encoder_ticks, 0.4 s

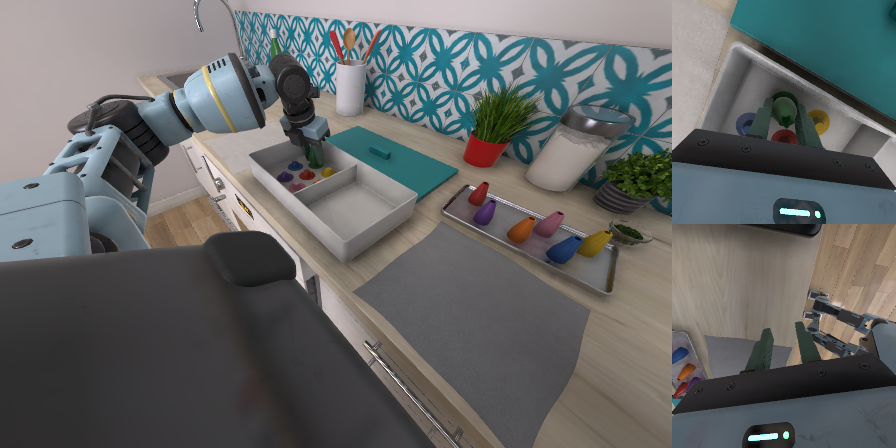R joints 156 51 -92 124 -58 99 -38, 371 -212 1058, 0 -1 -100, -93 -37 0, 32. L joints 115 81 -73 99 81 -86 33, 511 528 929, 28 8 -96, 26 -96 0, 30. Torso joints 343. Base. Head 49 46. Camera 188 61 1245, 45 53 -72, 76 -65 0
3828,2633,997,3456,1390,3172,1621,32,3351,2971,1217,3176,2973,1072,2420,30,343,0,0,2048,2610,2568

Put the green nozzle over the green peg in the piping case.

3828,2633,997,3457,1390,3173,1621,32,3341,2974,1213,3180,2970,1085,2422,27,343,0,0,2048,2610,2568
